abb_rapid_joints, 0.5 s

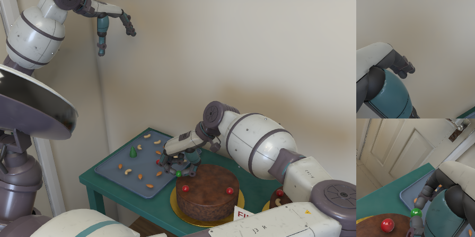R joints 115 38 -89 100 118 -63 -56, 651 9 950, -1 5 -100, -35 94 5, 5, tips 24 39 133, 27 73 135, 9 55 81. L joints 102 47 -27 101 57 -97 22, 790 345 1289, 22 -1 -97, -97 12 -22, 119, tips 22 14 152, 30 -130 154, 6 -130 154. Torso joints 405. Camera -131 -520 1726, 71 48 -52, 55 -84 -2
T_ROB_R: MoveAbsJ [115.2,38.0,-88.9,100.4,118.1,-63.3,-56.3], vmax, fine, tool0;
T_ROB_R: g_MoveTo 4.7;
T_ROB_R: Set_thumb [24.2,38.8,132.7];
T_ROB_R: Set_index [26.8,72.9,135.3];
T_ROB_R: Set_middle [8.8,55.0,80.8];
T_ROB_L: MoveAbsJ [102.5,47.4,-26.8,101.2,56.5,-97.5,22.0], vmax, fine, tool0;
T_ROB_L: g_MoveTo 119.0;
T_ROB_L: Set_thumb [21.5,13.7,151.9];
T_ROB_L: Set_index [29.9,-129.7,153.6];
T_ROB_L: Set_middle [5.8,-130.2,154.5];
Set_torso [405.5];

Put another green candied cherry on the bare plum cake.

T_ROB_R: MoveAbsJ [113.9,47.3,-87.5,102.8,122.7,-73.0,-70.0], vmax, fine, tool0;
T_ROB_R: g_MoveTo 0.0;
T_ROB_R: Set_thumb [25.0,41.3,131.9];
T_ROB_R: Set_index [27.3,69.6,134.0];
T_ROB_R: Set_middle [8.8,55.0,80.7];
T_ROB_L: MoveAbsJ [102.4,47.4,-26.8,101.1,56.5,-97.4,21.9], vmax, fine, tool0;
